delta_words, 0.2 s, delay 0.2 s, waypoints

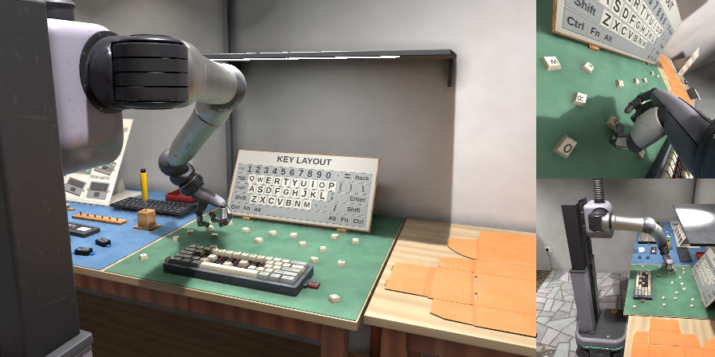R -141 395 1155, -1 100 -1, 99 1 11, 13, tips 14 21 91, 14 57 91, 5 36 62, -9 34 56. Base. Camera 421, 0 22 97, 100 1 0

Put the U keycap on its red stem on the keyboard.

R right 1 down 5 tipaway 0 close 1t500500500i500499500m500500500r500500499 B500501500
